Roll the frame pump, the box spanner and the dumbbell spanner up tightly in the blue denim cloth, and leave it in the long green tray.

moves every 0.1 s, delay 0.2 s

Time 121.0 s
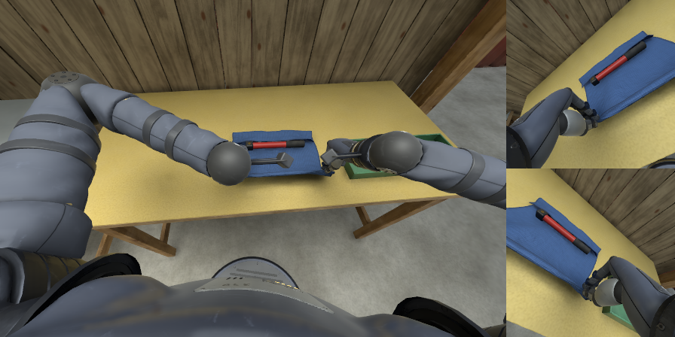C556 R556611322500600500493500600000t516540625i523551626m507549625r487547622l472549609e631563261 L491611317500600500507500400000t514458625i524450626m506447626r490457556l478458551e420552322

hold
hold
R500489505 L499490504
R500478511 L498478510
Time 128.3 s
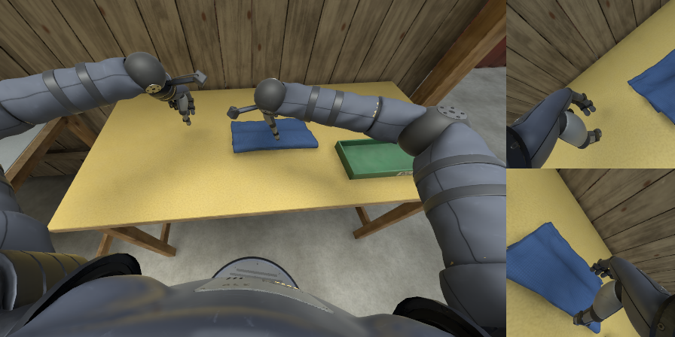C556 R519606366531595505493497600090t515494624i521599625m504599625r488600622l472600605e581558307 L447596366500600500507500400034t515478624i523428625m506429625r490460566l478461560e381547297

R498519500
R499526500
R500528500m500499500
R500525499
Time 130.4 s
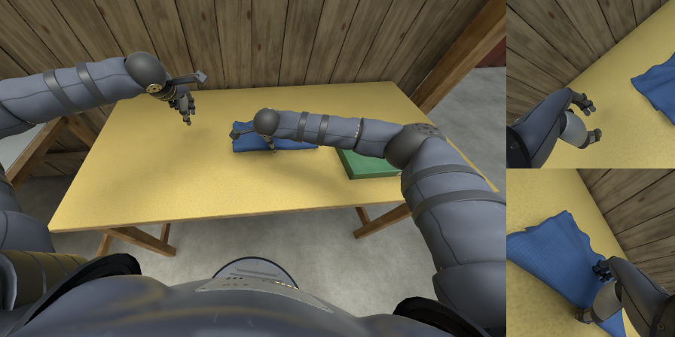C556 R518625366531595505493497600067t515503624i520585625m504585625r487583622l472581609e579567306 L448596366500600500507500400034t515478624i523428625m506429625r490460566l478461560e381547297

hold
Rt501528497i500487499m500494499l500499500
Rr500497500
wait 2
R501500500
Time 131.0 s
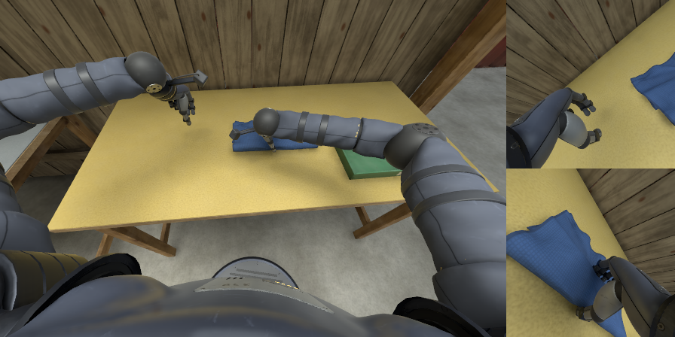C556 R518625366531595505493497600065t516506624i521586625m504586625r487585622l473582609e579567306 L448596366500600500507500400034t515478624i523428625m506429625r490460566l478461560e381547297

hold
hold
R500500499
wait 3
R500499500
R500493500
R500485500
R500478500
R500474499 L500499499
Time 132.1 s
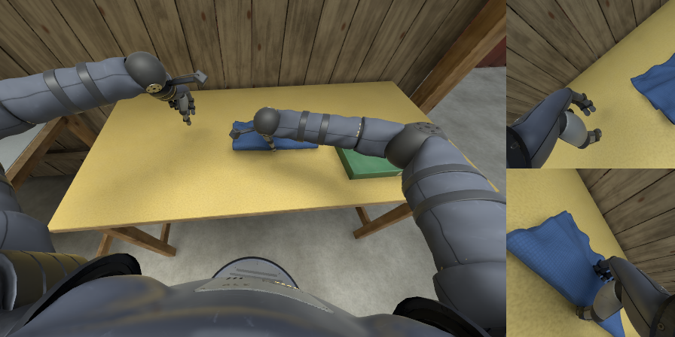C556 R518623366531595505493497600065t516506624i521586625m504586625r487585622l473582609e579565306 L448596366500600500507500400034t515478624i523428625m506429625r490460566l478461560e381547296

R500470499e503488501
R500468499e502488501
R499467500
R500467500
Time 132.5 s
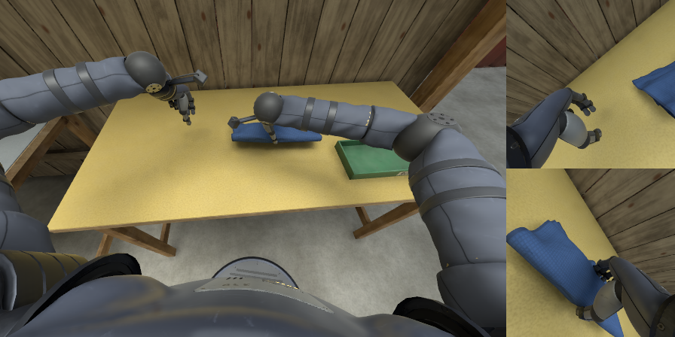C556 R518611366531595505493497600065t516506624i521586625m504586625r487585622l473582609e580560307 L448596366500600500507500400034t515478624i523428625m506429625r490460566l478461560e381547297

R500470500
R500475500
R500485499
hold
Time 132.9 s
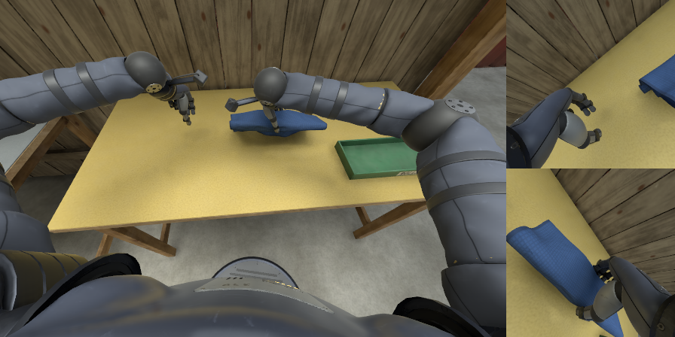C556 R518598366531595505493497600065t516506624i521586625m504586625r487585622l473582609e580554307 L448596366500600500507500400034t515478624i523428625m506429625r490460566l478461560e381547297

hold
hold
hold
hold
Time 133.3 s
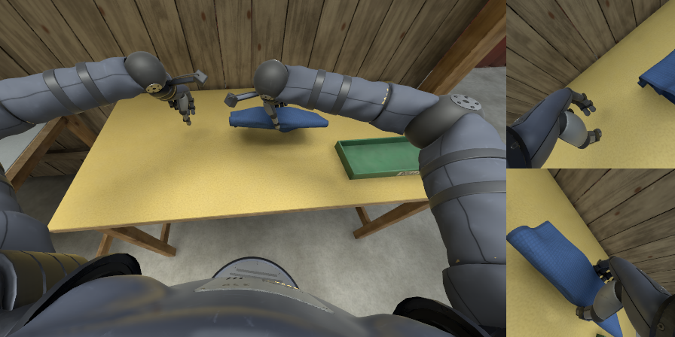C556 R518597366531595505493497600065t516506624i521586625m504586625r487585622l473582609e580553307 L448596366500600500507500400034t515478624i523428625m506429625r490460566l478461560e381547296

hold
hold
hold
hold
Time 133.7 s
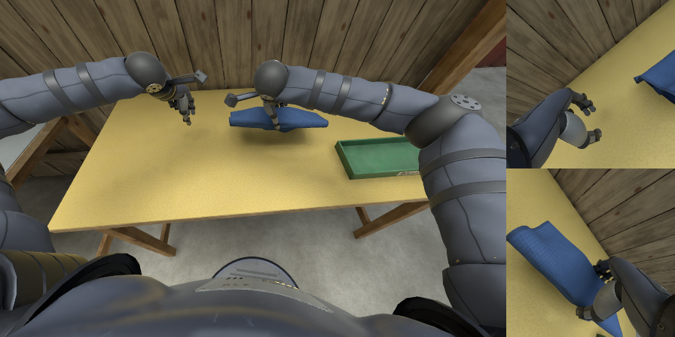C556 R518597366531595505493497600065t516506624i521586625m504586625r487585622l473582609e580553307 L448596366500600500507500400034t515478624i523428625m506429625r490460566l478461560e381547297

hold
hold
hold
hold
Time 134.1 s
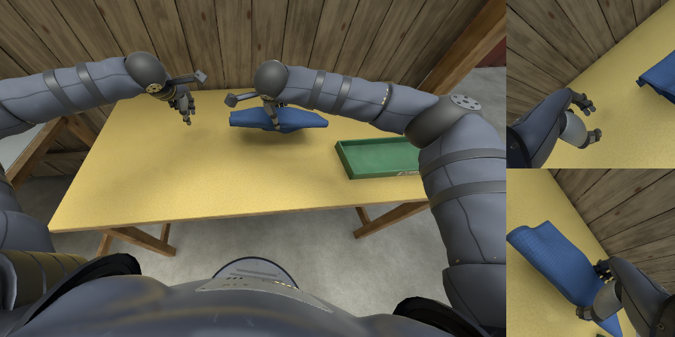C556 R518597366531595505493497600065t516506624i521586625m504586625r487585622l473582609e580553307 L448596366500600500507500400034t515478624i523428625m506429625r490460566l478461560e381547297

hold
hold
hold
hold
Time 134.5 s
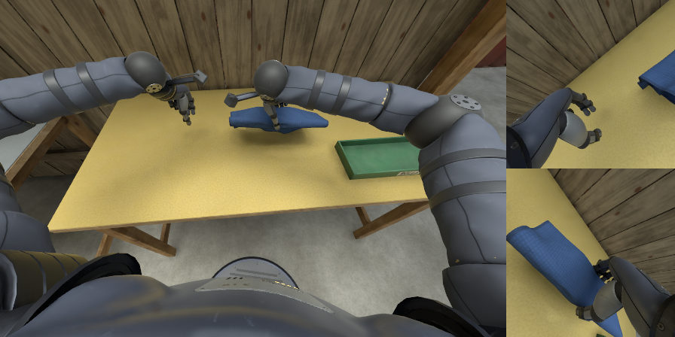C556 R518597366531595505493497600065t516506624i521586625m504586625r487585622l473582609e580553307 L448596366500600500507500400034t515478624i523428625m506429625r490460566l478461560e381547297

hold
hold
hold
hold
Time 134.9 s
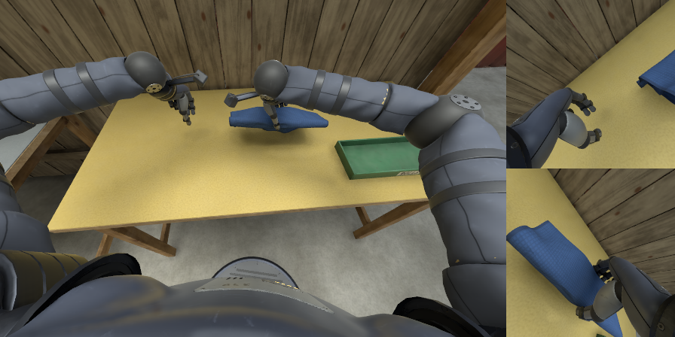C556 R518597366531595505493497600065t516506624i521586625m504586625r487585622l473582609e580553307 L448596366500600500507500400034t515478624i523428625m506429625r490460566l478461560e381547297

hold
hold
hold
hold
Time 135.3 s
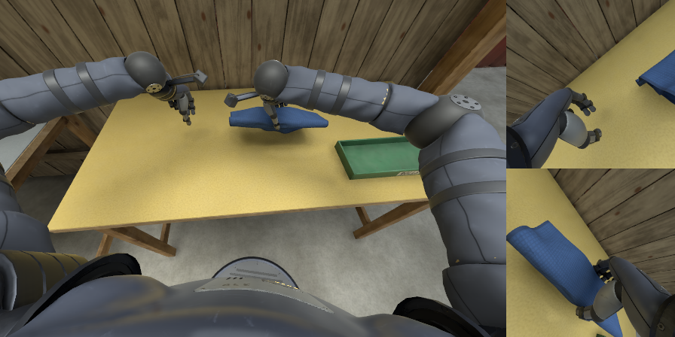C556 R518597366531595505493497600065t516506624i521586625m504586625r487585622l473582609e580553307 L448596366500600500507500400034t515478624i523428625m506429625r490460566l478461560e381547297

hold
hold
hold
hold
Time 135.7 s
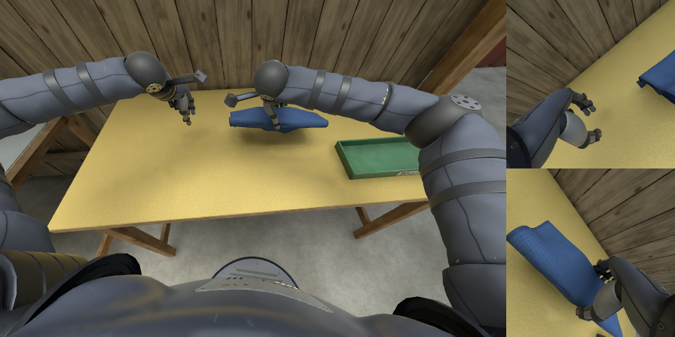C556 R518597366531595505493497600065t516506624i521586625m504586625r487585622l473582609e580553307 L448596366500600500507500400034t515478624i523428625m506429625r490460566l478461560e381547297

hold
hold
R510495494
R522491488
R531488485
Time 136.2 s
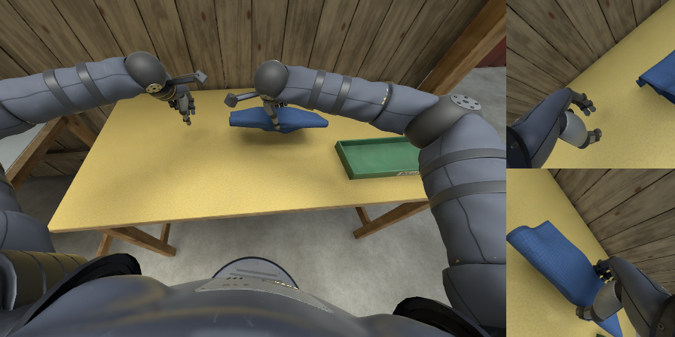C556 R520597365531595505493497600065t516506624i521586625m504586625r487585622l473582609e583553307 L448596366500600500507500400034t515478624i523428625m506429625r490460566l478461560e381547296

R535489482
R537491481
R539493480e538500478
R540496479e538503474
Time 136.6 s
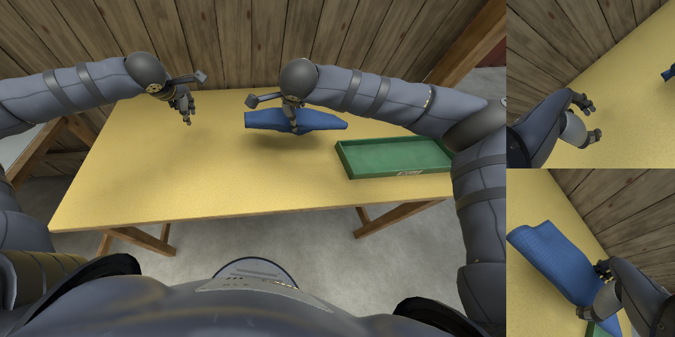C556 R535593358530595505493497600065t516506624i521586625m504586625r487585622l473582609e597551300 L447596366500600500507500400034t515478624i523428625m506429625r490460566l478461560e381547297

R542499478499499500500
R542499479
R542500479
R541499479
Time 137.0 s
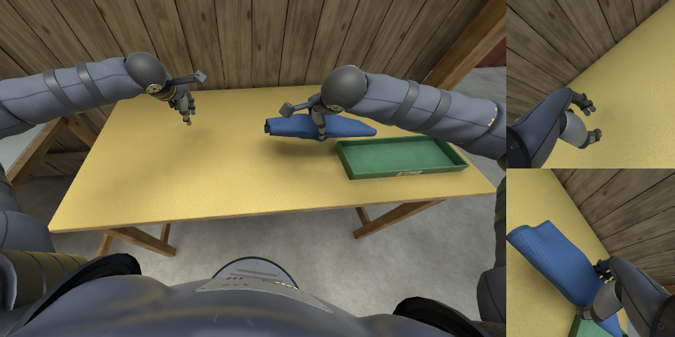C556 R553593348530595505492497600065t516506624i521586625m504586625r487585622l473582609e614552287 L447596366500600500507500400034t515478624i523428625m506429625r490460566l478461560e381547297

R541499478
R542499478
R542499479
R542499479
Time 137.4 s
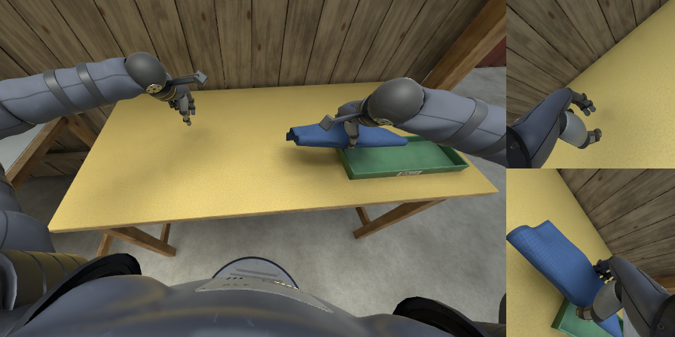C556 R572593339530595505492498600065t516506624i521586625m504586625r487585622l473582609e628552268 L447596366500600500507500400034t515478624i523428625m506429625r490460566l478461560e381547297

R541500479
R541500479
R542499478500499500500
R542499478
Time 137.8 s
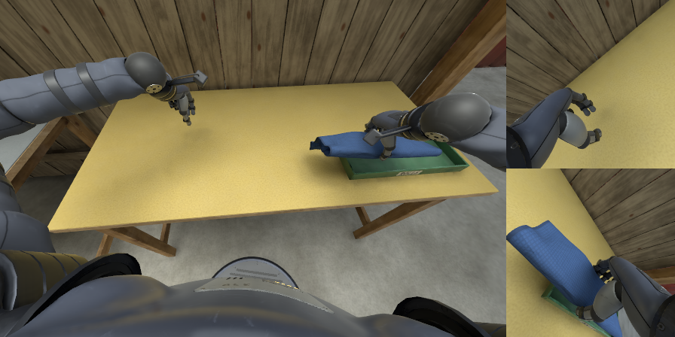C556 R591594329530595505492498600065t516506624i521586625m504586625r487585622l473582609e636552246 L447596366500600500507500400034t515478624i523428625m506429625r490460566l478461560e381547297

R541499479
R541499479
R542499479
R542499479
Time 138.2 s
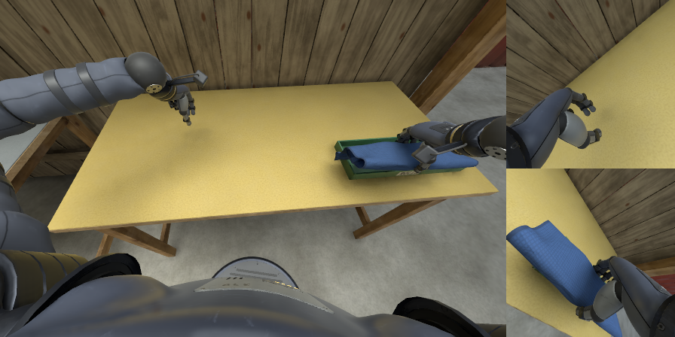C556 R610594320530595505490498600065t516506624i521586625m504586625r487585622l473582609e638550224 L447596366500600500507500400034t515478624i523428625m506429625r490460566l478461560e381547297

R540499479e494499462
R534500482e494501470
R526499487e495501479
R513498493
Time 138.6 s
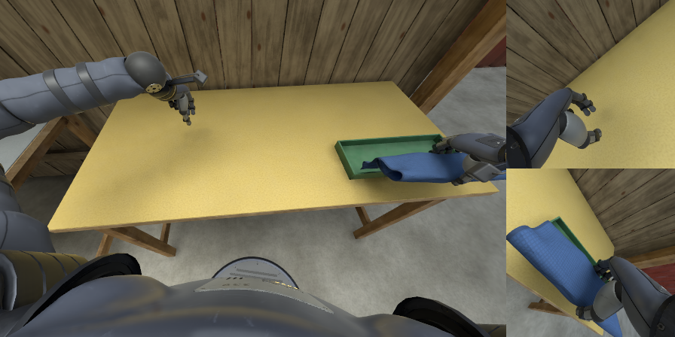C556 R627594311530595505491497600065t516506624i521586625m504586625r487585622l473582609e635549207 L447596366500600500507500400034t515478624i523428625m506429625r490460566l478461560e381547297

R503498498
hold
hold
hold
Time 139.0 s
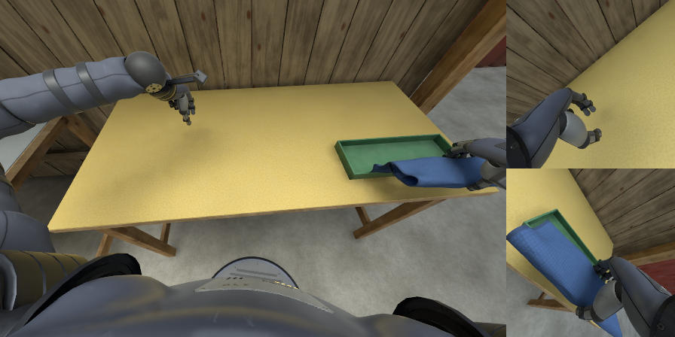C556 R631594309530595505491498600065t516506624i521586625m504586625r487585622l473582609e635549204 L447596366500600500507500400034t515478624i523428625m506429625r490460566l478461560e381547297

hold
hold
R499499500
hold
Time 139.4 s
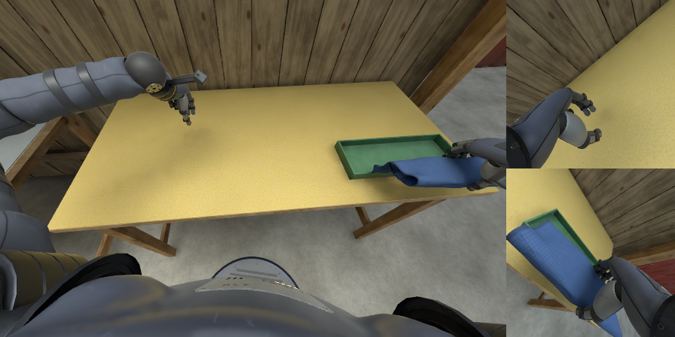C556 R631594309530595505491498600065t516506624i521586625m504586625r487585622l473582609e635549204 L447596366500600500507500400034t515478624i523428625m506429625r490460566l478461560e381547297

hold
hold
hold
hold
hold
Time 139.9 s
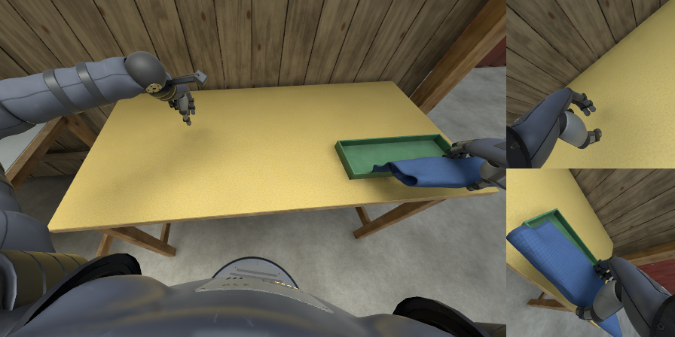C556 R631594309530595505491498600065t516506624i521586625m504586625r487585622l473582609e635549205 L447596366500600500507500400034t515478624i523428625m506429625r490460566l478461560e381547297

hold
R500500499
R499509497500499500500
R499519495
R500525496
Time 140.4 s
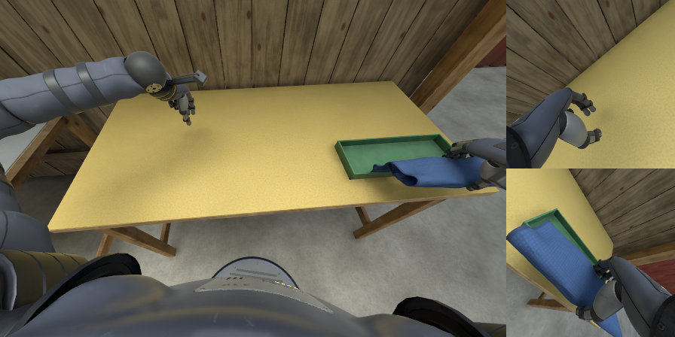C556 R631595309530595505490498600065t516506624i521586625m504586625r487585622l473582609e634549204 L447596366500600500507500400034t515478624i523428625m506429625r490460566l478461560e381547297

R500528500
R498527508
R497523515
R497514523
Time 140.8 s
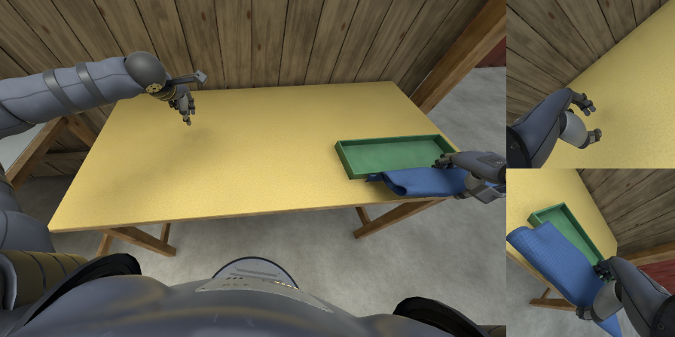C556 R631607309530595505490498599065t516506624i521586625m504586625r487585622l473582609e635549206 L447596366500600500507500400034t515478624i523428625m506429625r490460566l478461560e381547297

R497505529
R497501532499500499500
R496500532
R496500531499500500500
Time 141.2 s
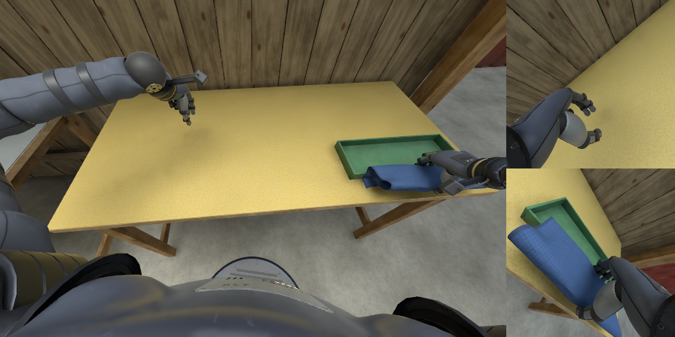C556 R630613320530595505490498599065t516506624i521586625m504586625r487585622l473582609e638551219 L447596366500600500507500400034t515478624i523428625m506429625r490460566l478461560e381547297

R497501529499500500500
R497503527499500499500
R497504526499500499500
R497505523
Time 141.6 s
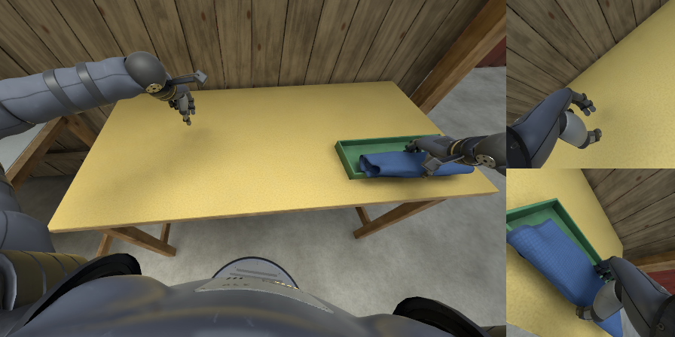C556 R629614333530595502490501599065t516506624i521586625m504586625r487585622l473582609e638554234 L447596366500600500507500400034t515478624i523428625m506429625r490460566l478461560e381547297

R498508520e497502522
R498510516502500500500e497501518
R498511514503500500500
R499511511503500500500
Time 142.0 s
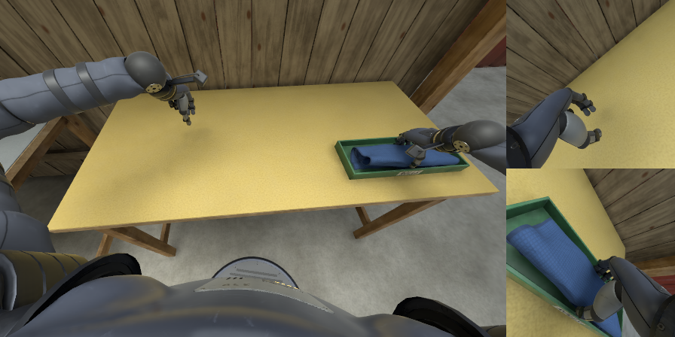C556 R628618343531595502490502599065t516506624i521586625m504586625r487584622l473582609e637555243 L447596366500600500507500400034t515478624i523428625m506429625r490460566l478461560e381547296

R499510508503500500500
R499505505
hold
hold
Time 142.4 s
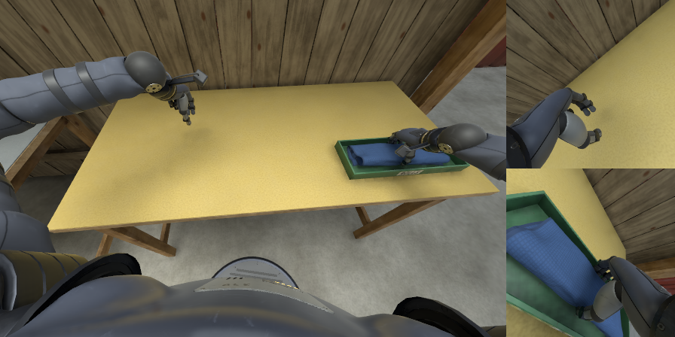C556 R627623348531595505490498599065t516506624i521586625m504586625r487584622l473582609e636556247 L447596366500600500507500400034t515478624i523428625m506429625r490460566l478461560e381547297

hold
R500502500t500525498i500487500r500498500l500501500
Rt500513501i500495501m501500500r500503500l500506500
Rt499497501i500506501m500508500r500511500l500511498
Rt499489500i500511500m500512500r500513500l500511497
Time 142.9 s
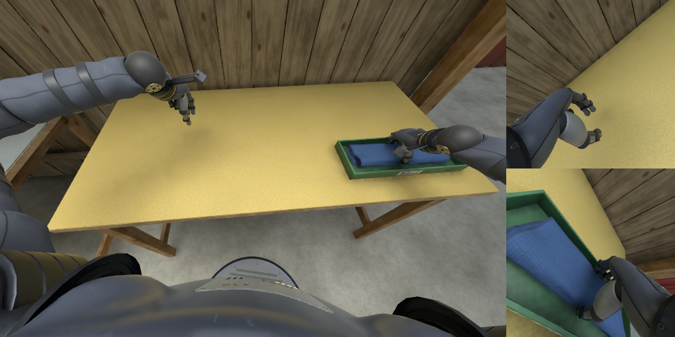C556 R627623348531595506490497599065t516506624i521586625m504586625r487585622l472583609e636557247 L448596366500600500507500400034t515478624i523428625m506429625r490460566l478461560e381547297

Rt499488499i500511499m500511500r500510500l500510496
R500499500m500505500
R500497500t500497500i500502500m500504500
R500496501l500501500
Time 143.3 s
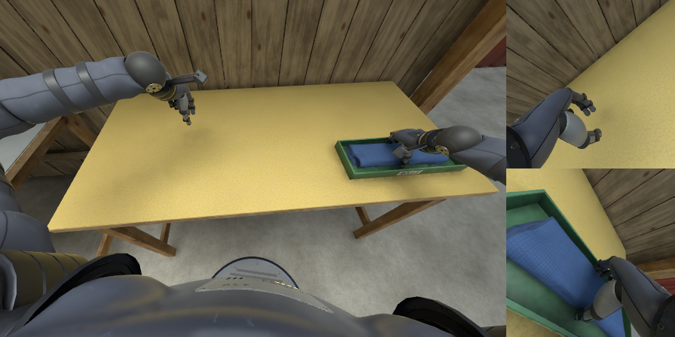C556 R627623348531595506490497599086t515496624i521598625m504596626r487598622l472597606e636557247 L448596366500600500507500400034t515478624i523428625m506429625r490460566l478461560e381547297

R500496500t500501500i500499500m500504499
R500493500
R500485500m500501500
R499476499m500499500
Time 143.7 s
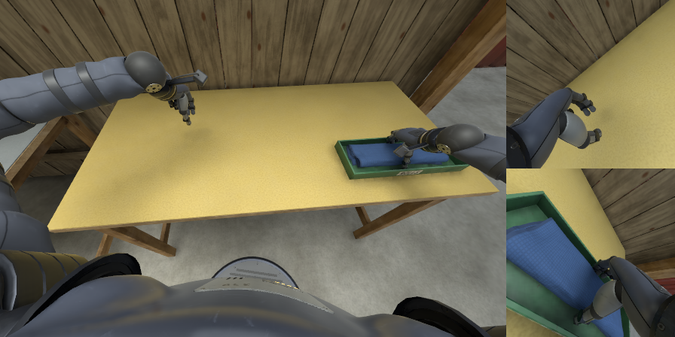C556 R627622348531595506490497599089t515495625i521598625m504599625r487599622l472599605e636556246 L448596366500600500507500400034t515478624i523428625m506429625r490460566l478461560e381547297

R498469499
R497465498m500499500
R491462495
R485460491
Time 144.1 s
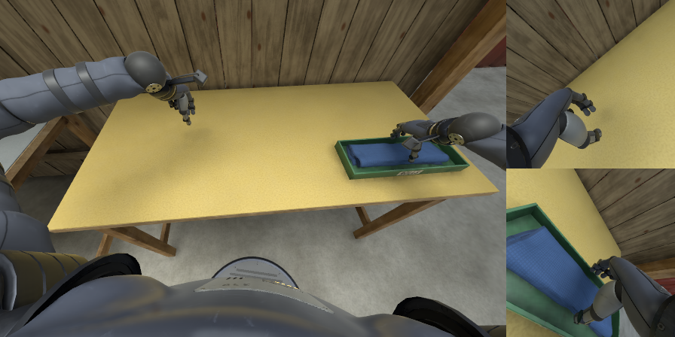C556 R627610348531595506490497599088t515495624i521598625m504599625r487599622l472599605e637553244 L448596366500600500507500400034t515478624i523428625m506429625r490460566l478461560e381547297

R478460486
R474462484
R477468486
R483477490
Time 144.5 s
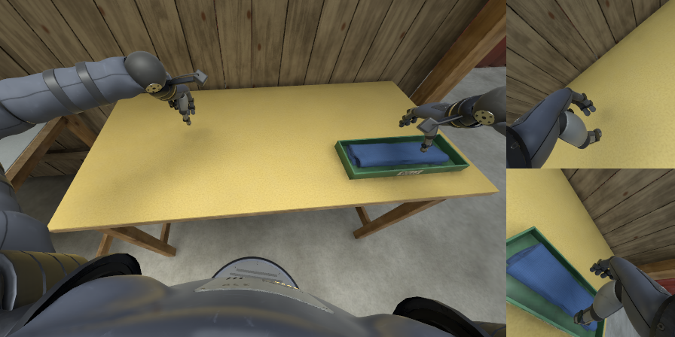C556 R619593343531595506490497599088t515495624i521598625m504599625r487599622l472599605e637550242 L448596366500600500507500400034t515478624i523428625m506429625r490460566l478461560e381547297

R491488495
hold
hold
hold
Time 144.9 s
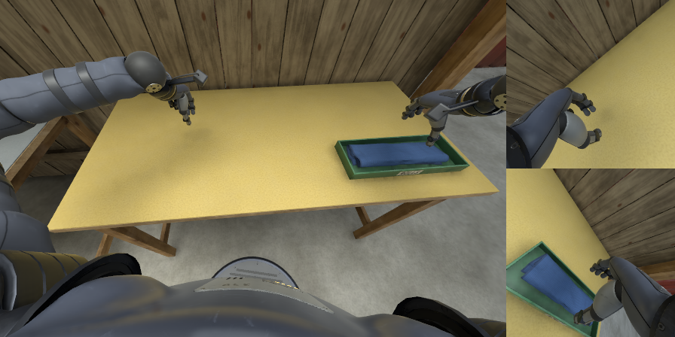C556 R613584339531595506490497599088t515495624i521598625m504599625r487599622l472599605e637549242 L448596366500600500507500400034t515478624i523428625m506429625r490460566l478461560e381547297

hold
hold
hold
hold
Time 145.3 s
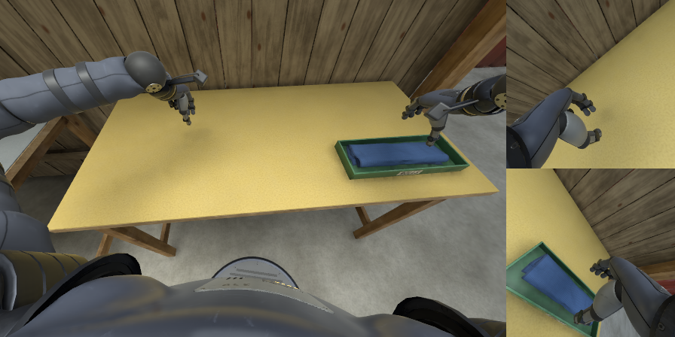C556 R613584340531595506490497599088t515495624i521598625m504599625r487599622l472599605e637549242 L448596366500600500507500400034t515478624i523428625m506429625r490460566l478461560e381547297

hold
hold
hold
hold
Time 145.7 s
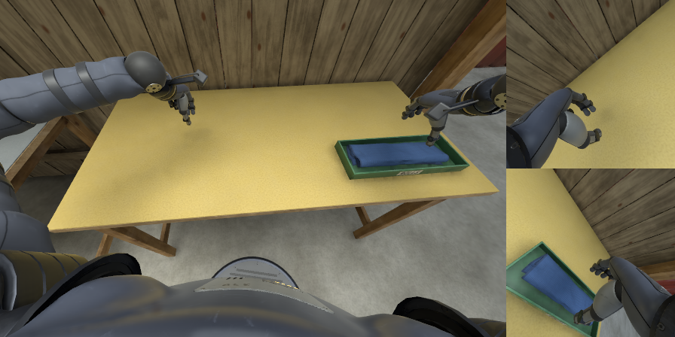C556 R613585340531595506490497599088t515495624i521598625m504599625r487599622l472599605e637549242 L448596366500600500507500400034t515478624i523428625m506429625r490460566l478461560e381547297

done
